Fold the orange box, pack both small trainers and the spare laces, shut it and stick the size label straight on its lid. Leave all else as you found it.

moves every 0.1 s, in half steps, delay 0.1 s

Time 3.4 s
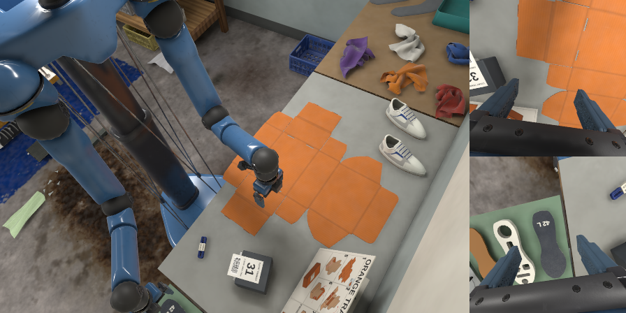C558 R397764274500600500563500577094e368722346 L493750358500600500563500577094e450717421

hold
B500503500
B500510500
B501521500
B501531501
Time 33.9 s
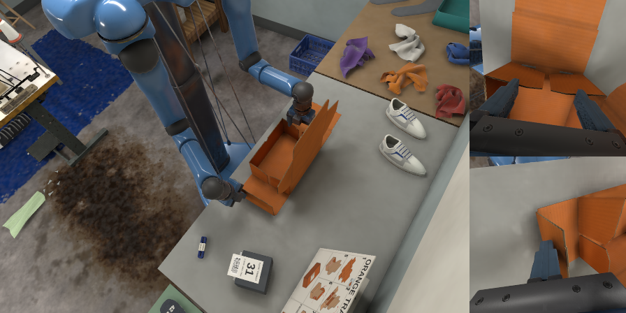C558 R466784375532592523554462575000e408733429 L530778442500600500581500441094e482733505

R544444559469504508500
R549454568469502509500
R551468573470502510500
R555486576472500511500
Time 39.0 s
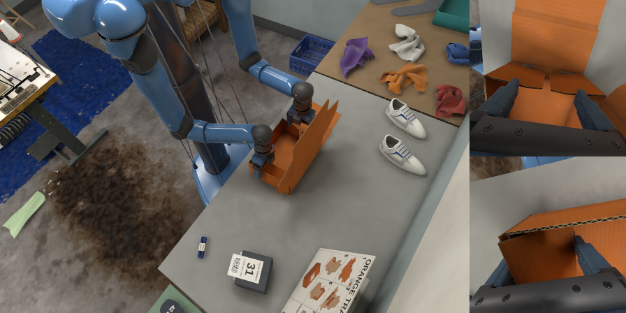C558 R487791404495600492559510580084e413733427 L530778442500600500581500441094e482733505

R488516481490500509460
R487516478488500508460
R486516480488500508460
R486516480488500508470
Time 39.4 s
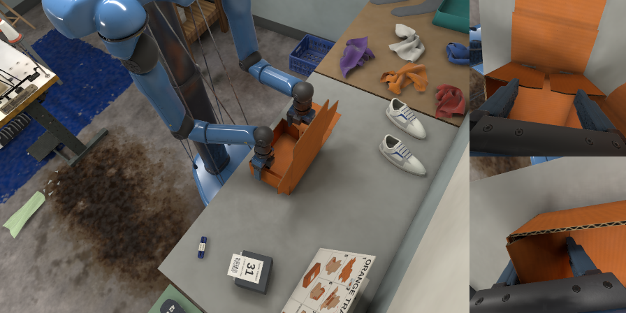C558 R485793400490598485558518579053e413733426 L530778442500600500581500441094e482733505

R489518485491500507500
R495520492 L500512500
R498520499496500505500
R500520500
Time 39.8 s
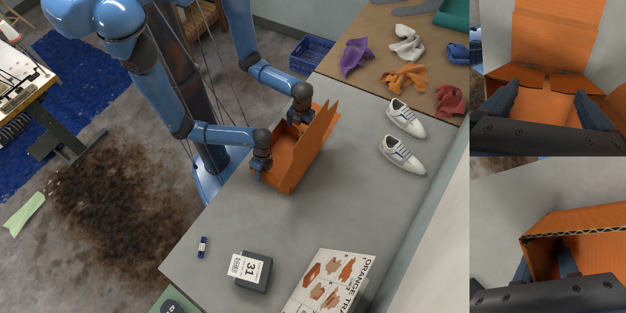C558 R482795397487597481558523578028e413733426 L529778442500600500581500441094e482733504

R499520502
R499520502
R499520502
hold
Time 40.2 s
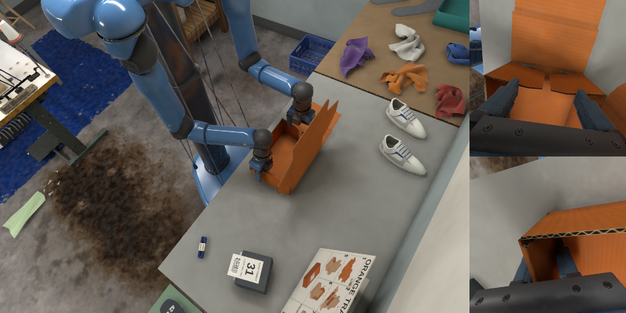C558 R482795396487597481558523578028e413733426 L529778442500600500581500441094e482733504

R501524503
R501528503
R501532503
R501536503
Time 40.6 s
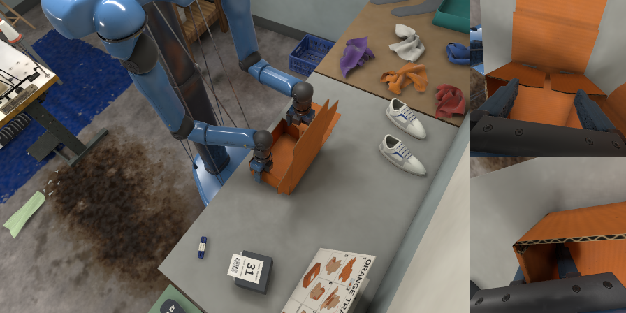C558 R482797396487597481558523578028e413733426 L529778442500600500581500441093e482733504

R499538502
hold
hold
hold
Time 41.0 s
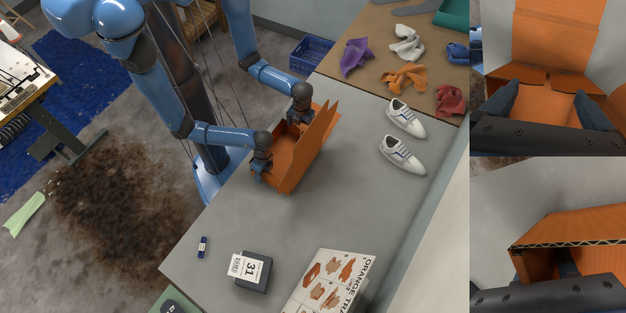C558 R482798396487597480558524578029e414733426 L529778442500600500581500441093e482733504

hold
hold
hold
hold
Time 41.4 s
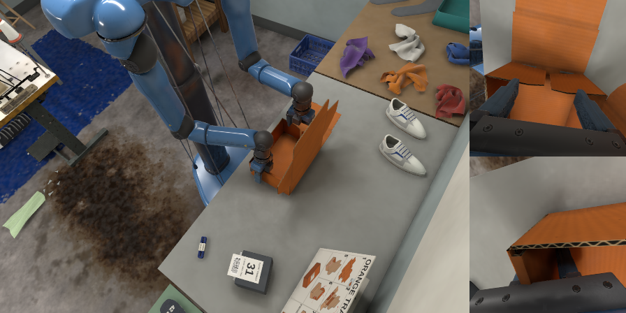C558 R482798396487597480558524578029e414733426 L529778442500600500581500441093e482733504

hold
hold
R501530503497500503510
R501530503497500503509
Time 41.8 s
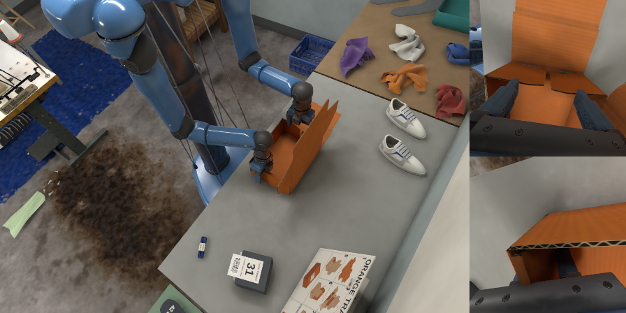C558 R482798396487597480558524578028e414733426 L529778442500600500581500441093e482733504

hold
hold
R499530502
hold
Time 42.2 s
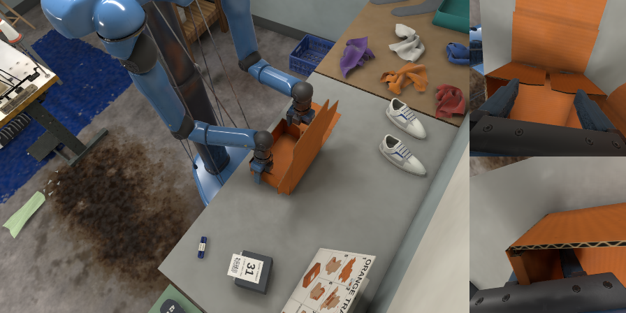C558 R483799397487597480558524578037e414733426 L529778442500600500581500441093e482733504

R499528502
R499518502
R499508502497500503500
R499506502
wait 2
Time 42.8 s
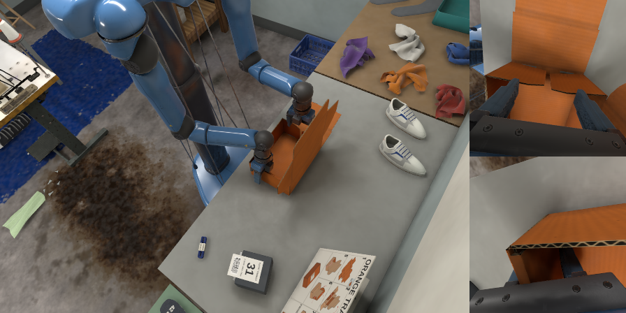C558 R482798397486597480557524578037e414733426 L529778442500600500581500441093e482733505

R500508500497500501485 L510482512500490500460
R499508497 L518454526500480500460
L518458537496474500460
L513480545495468502500
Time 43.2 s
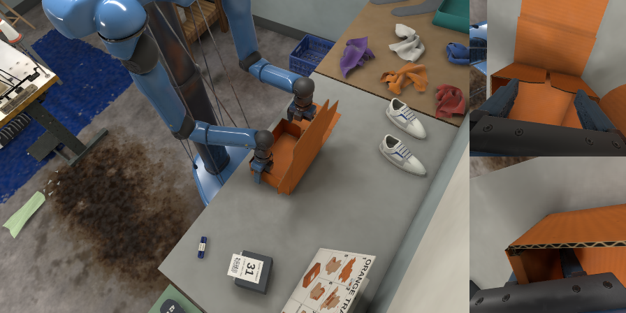C558 R482798397485597479557526578035e414733426 L532772446500600499586500449094e482733506

L505496553497464501500
L504502557500464500460
L504504557504466500460
R498508499497500501494 L507506554506466500461
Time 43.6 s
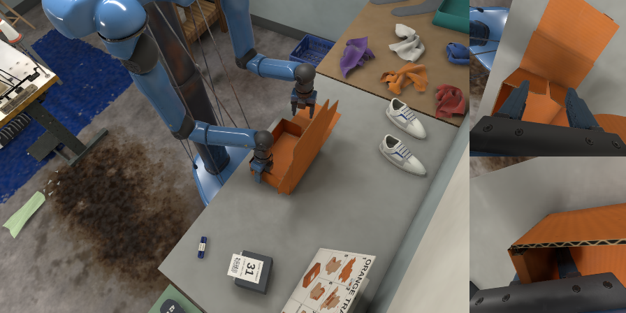C558 R482798397486597481557524578028e414733426 L533770457499600497596500471054e477733511

L514508552504466500500
L521508553503466499500
L527508549500464500500
L532510546500464500500
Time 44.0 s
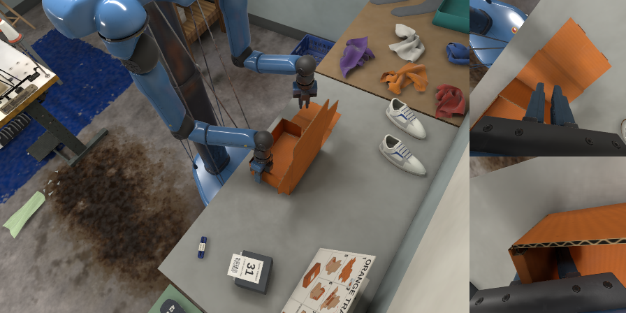C558 R482798397486597481558523578028e413733426 L536772469500600500600500497015e473733514

L535512548502466501500
L535510548502466501500
L536510546501466498500
L534510545501466498500
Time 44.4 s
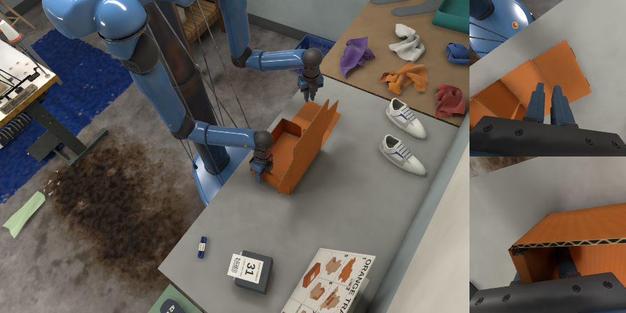C558 R482798397486597481558523578028e413733426 L544774481499600499596501527015e474733513

L534510545502464501500
L534512545502464501500
L531518542501466498500
L528524538501466498500
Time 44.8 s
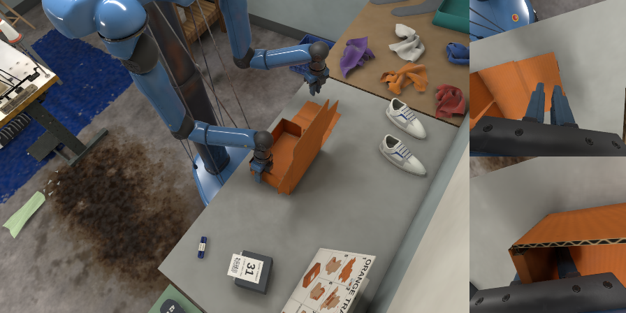C558 R482798397486597481558523578028e413733426 L552777491500600500585501552015e476733511

L523532530500466500500
L519542522500466500500
L514550518502466501500
L510550514503468499500
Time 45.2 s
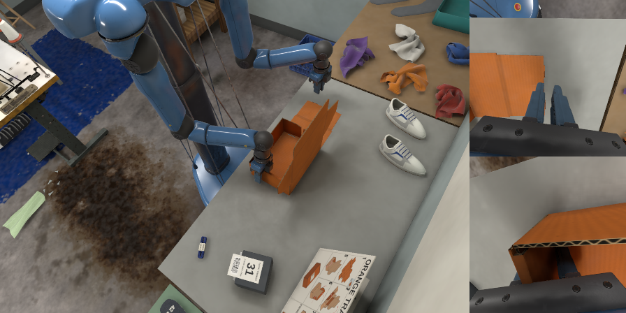C558 R482798397486597481558523578028e413733426 L556783497500600499571501570015e478733511

L506532507501480498500
hold
hold
hold
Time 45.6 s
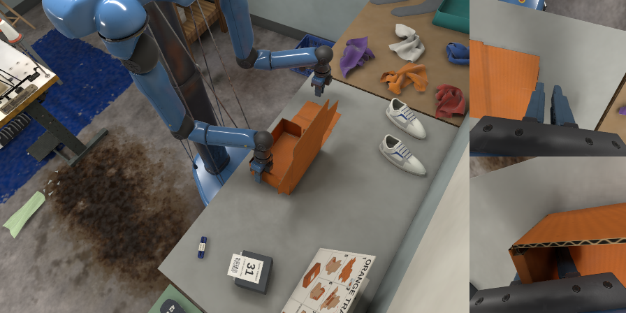C558 R482798397487597481558523578027e413733426 L557790499500600500559500581015e479733511

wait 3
L501500498
hold
hold
L500520500500500500485
L500538500
L498544499
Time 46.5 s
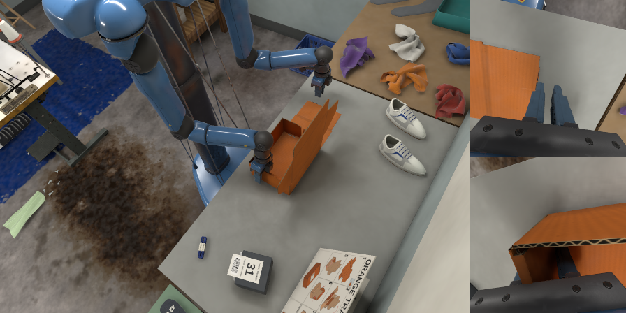C558 R482798397487597481558523578027e413733426 L557792499500600500560500580015e478733511

L499544497500498500500
L497540497
L496532494
L492518486
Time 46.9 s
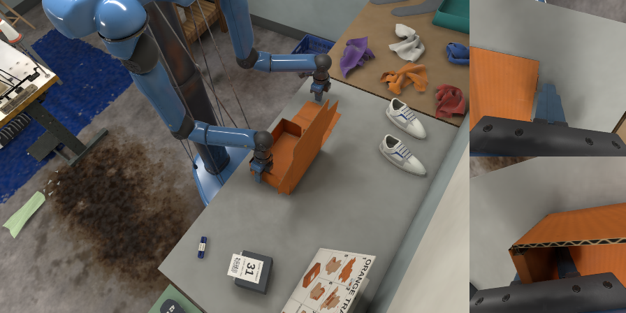C558 R482798397487597481558523578027e413733426 L557802498500600500559500581000e479733511

L487504482
L489502485
L495498492
L495486492
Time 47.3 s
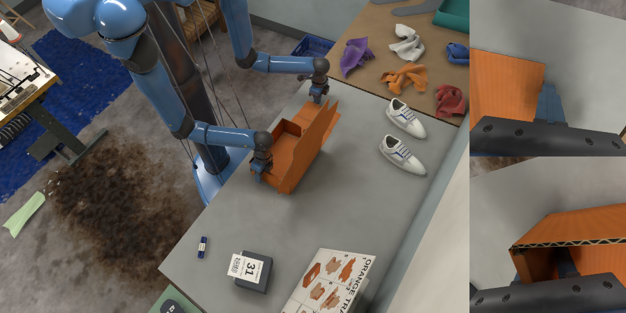C558 R482798397487597481558523578027e413733426 L556803496501600501559499581000e478733511

L492472488
L489460485497500503500
L486452480493500506500
L482448474485500511500
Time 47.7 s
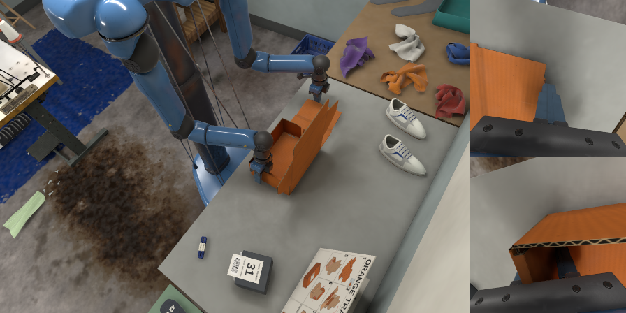C558 R482798396487597482558523578027e413733426 L555796495500600500559500581000e477733511

L476450467476500519500
L472456462469500520500
L466464455464500521500
L462476447465500519500
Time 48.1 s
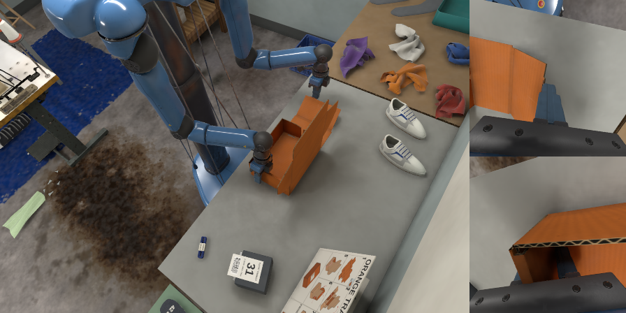C558 R482798396487597482558522578027e413733426 L551786490491599486558517580000e478733511

L464488448469498514500
L466502453473496509500
L471518459476496506500
L477528470487498501500
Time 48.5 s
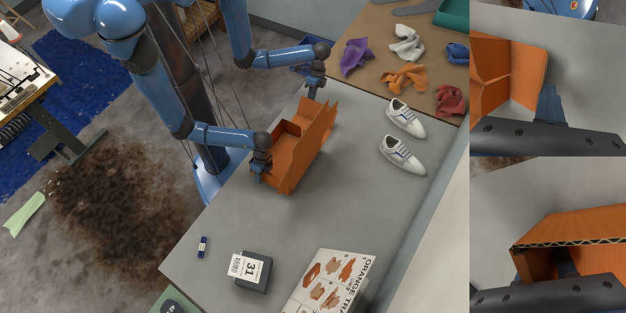C558 R482798396487597482558522578027e413733426 L543783479481591462553542574000e474733512

L485526477498498495500
L483492472507498488500
L474456462514496480500
L465442450516496474500
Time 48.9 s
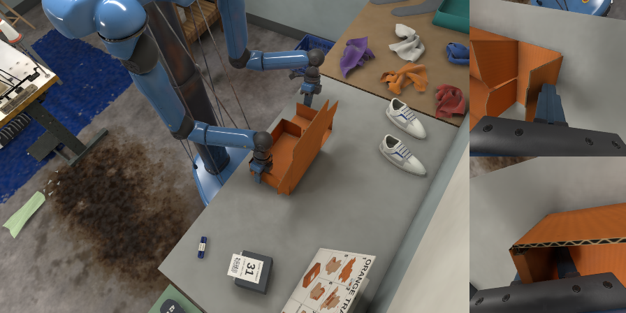C558 R482798396487597482558522578027e413733426 L538784472488592462555538575000e466733514

L458444441517496472500
L454456435518498475500
L453470431517498477500
L450486428517500479500
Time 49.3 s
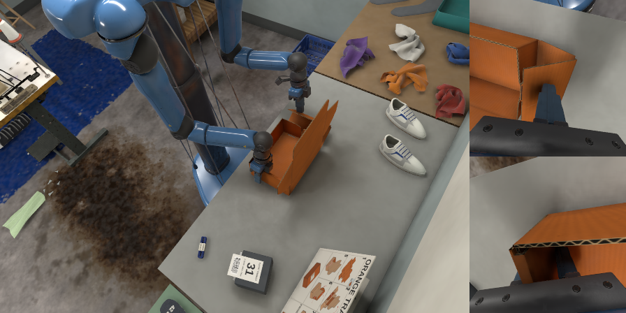C558 R482798396487597482558522578027e413733426 L528773459508597476558515580000e464731524

L449498425517500483500
L464504448511500489500
L487502478
hold
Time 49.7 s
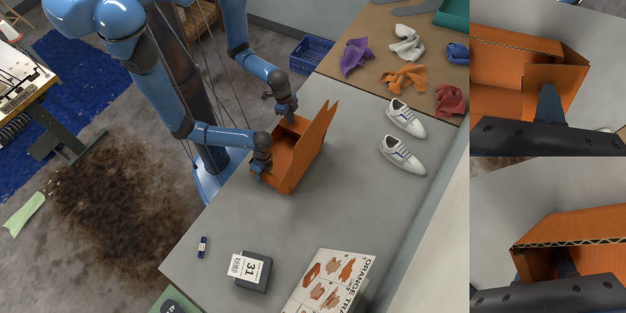C558 R482798396487597482558522578027e413733426 L520772447520597486559499581000e470732524

hold
hold
L507504509499500502540
L514506518499500504540
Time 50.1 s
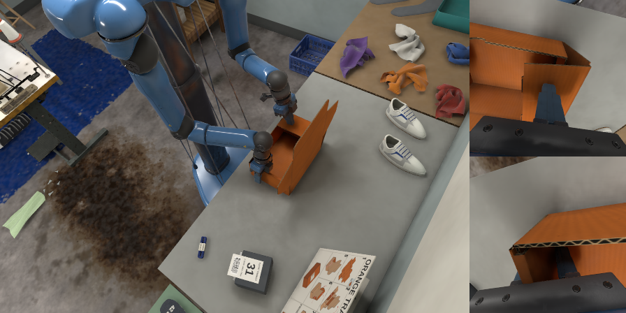C558 R482798396487597482558522578027e413733426 L520772447520597485559500581000e470732524

L517506522499500504540
L516506521499500502540
L516506519499500502540
L516506519499502502540
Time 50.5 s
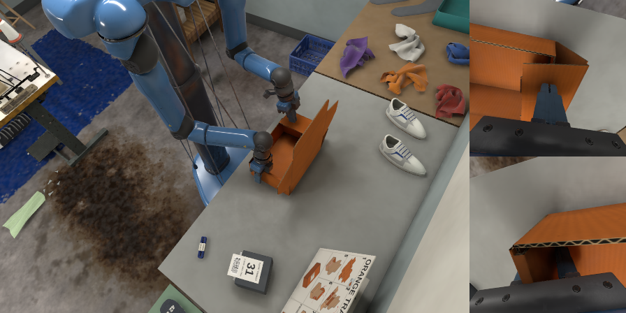C558 R482798396487597482558522578027e413733426 L523773452518597485559502581016e467732525

L518506520499502502540
L516506519499500504540
L509510510489500511532
L503514503482500519500
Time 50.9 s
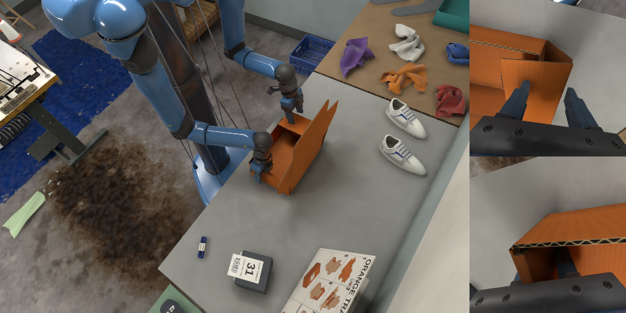C558 R482798396487597482558522578027e413733426 L526774456514597482560506580073e465731524

L501516498479500522500
L499516497478500524500
L500516496476502525500
L498514493478502524500
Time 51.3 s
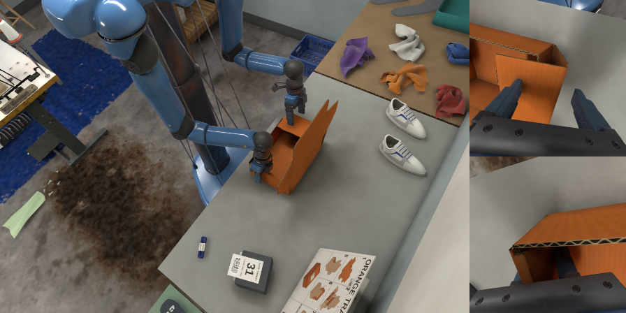C558 R482798396487597482558522578027e413733426 L526777456499595468557526578084e463732522

L491510484488502515500
L482504474498502506500
L479500471506500500500
L479498471512500496500
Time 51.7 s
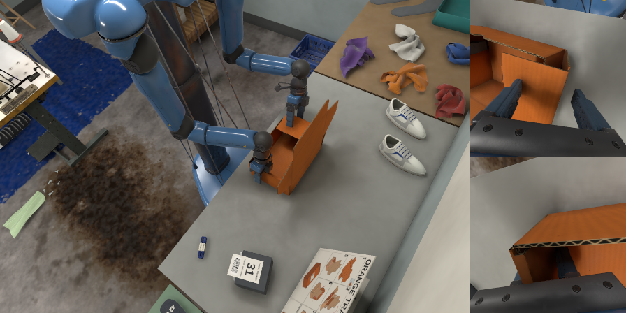C558 R482798396487597482558522578027e413733426 L523779451487591460554540574084e465732520

L481498471515502495500
L484500475515502495500
L487504478515502495500
L489508483517502494500
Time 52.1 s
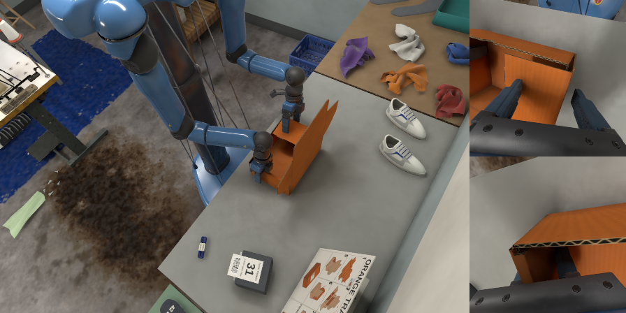C558 R482798396487597482558522578027e413733426 L518779445491595470557530577084e469733520

L495520490523502491500
L499530497530502490500
L502534501533500487500
L504534506533500487500
